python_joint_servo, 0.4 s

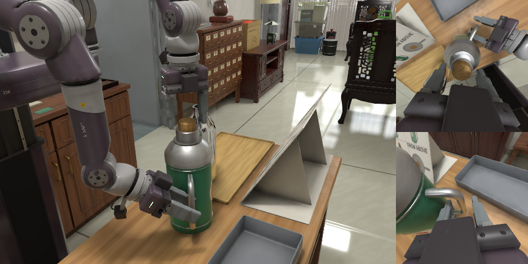R joints -18 67 37 74 -24 -53 2, 517 38 111, 61 54 -58, 66 -75 -1, 44. L joints -10 33 20 96 0 32 -30, 464 120 288, 0 0 -100, -64 -77 0, 69. Torso joints 877. Base. Camera 838 -469 565, -46 79 -40, 87 49 -3
right.servo_j([-0.320, 1.163, 0.648, 1.295, -0.416, -0.919, 0.029])
right.gripper.move(0.044)
left.servo_j([-0.171, 0.571, 0.342, 1.669, -0.003, 0.554, -0.517])
left.gripper.move(0.069)
torso.move(0.877)
base.move(0.000, 0.000, 0.000)

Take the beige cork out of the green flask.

right.servo_j([-0.321, 1.173, 0.645, 1.283, -0.413, -0.917, 0.029])
left.servo_j([-0.171, 0.578, 0.345, 1.666, -0.004, 0.544, -0.518])
base.move(0.000, 0.000, 0.001)
